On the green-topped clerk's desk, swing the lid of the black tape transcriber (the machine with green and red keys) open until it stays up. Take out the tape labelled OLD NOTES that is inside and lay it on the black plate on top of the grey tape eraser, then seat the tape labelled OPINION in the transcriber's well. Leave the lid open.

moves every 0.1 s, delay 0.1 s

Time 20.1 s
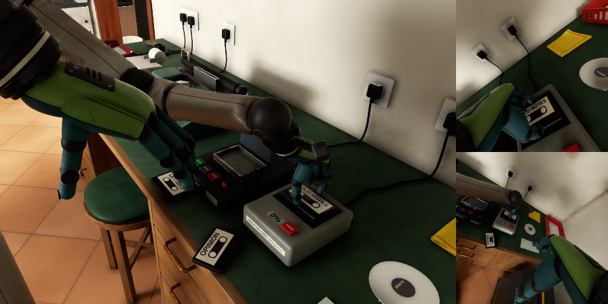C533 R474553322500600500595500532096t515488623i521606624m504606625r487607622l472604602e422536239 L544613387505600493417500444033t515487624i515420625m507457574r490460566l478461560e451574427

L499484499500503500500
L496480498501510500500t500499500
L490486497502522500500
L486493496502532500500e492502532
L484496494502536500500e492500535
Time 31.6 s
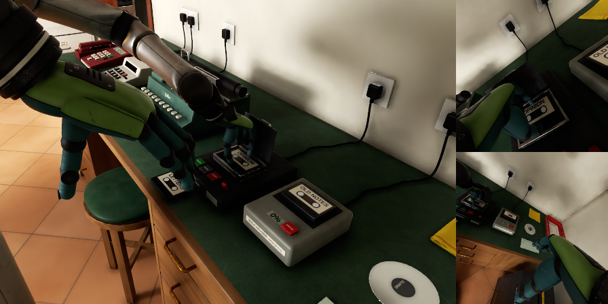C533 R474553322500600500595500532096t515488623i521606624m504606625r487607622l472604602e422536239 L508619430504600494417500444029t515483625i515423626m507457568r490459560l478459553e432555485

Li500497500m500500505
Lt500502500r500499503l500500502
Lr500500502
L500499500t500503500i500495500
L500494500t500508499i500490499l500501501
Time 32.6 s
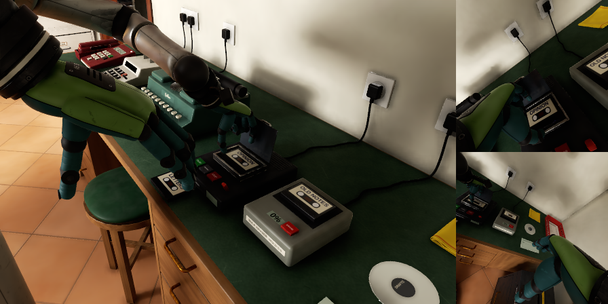C533 R474553322500600500595500532096t515488623i521606624m504606625r487607622l472604602e422536239 L506608429504600494418500443046t515494624i514410624m507456574r490460566l478461559e432552486

L476466483i500500501
L476471484
L481478487
L487485490i501501500
L493492494
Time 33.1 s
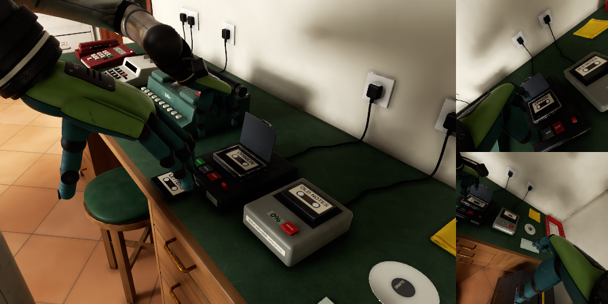C533 R474553322500600500595500532096t515488623i521606624m504606625r487607622l472604602e422536239 L494592421505600494417501444050t515497625i515409626m507456574r490460566l478461559e434549487

hold
L499499500
L500500500
hold
hold
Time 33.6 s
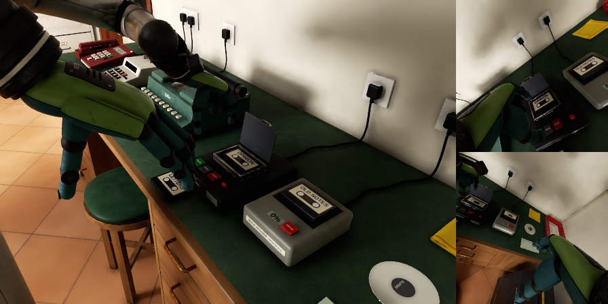C533 R474553322500600500595500532096t515488623i521606624m504606625r487607622l472604602e422536239 L493591420504600494417500444049t514497625i515410626m507456574r490460566l478461559e434549487

hold
hold
hold
hold
hold
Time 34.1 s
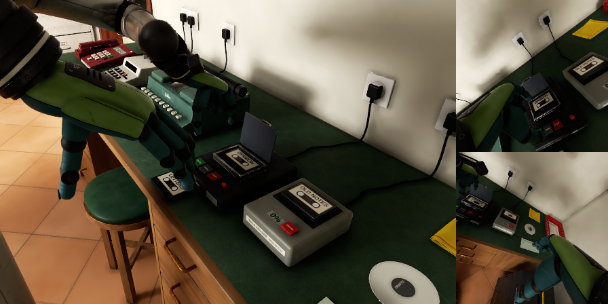C533 R474553322500600500595500532096t515488623i521606624m504606625r487607622l472604602e422536239 L493591420504600494417500444049t514497625i515410626m507456574r490460566l478461559e434549487

done
